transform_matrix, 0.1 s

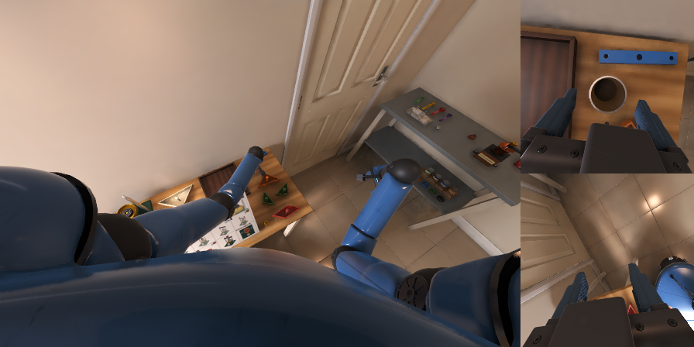R 491 -400 315, 32 -14 -94, -91 -31 -27, 62. L 635 148 107, 32 20 -93, 53 -85 0, 88. Base. Camera 96 10 962, 49 8 -87, 15 -99 0
right matrix: 0.248 -0.913 0.322 0.491 -0.941 -0.307 -0.144 -0.400 0.231 -0.267 -0.936 0.315; gripper: 0.062
left matrix: 0.785 0.529 0.321 0.635 0.491 -0.848 0.197 0.148 0.377 0.003 -0.926 0.107; gripper: 0.088
base: 0.000 0.000 0.000

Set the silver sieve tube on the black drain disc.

right matrix: 0.248 -0.914 0.322 0.491 -0.941 -0.307 -0.144 -0.400 0.231 -0.267 -0.936 0.315
left matrix: 0.784 0.529 0.326 0.644 0.488 -0.849 0.203 0.152 0.384 0.000 -0.923 0.083
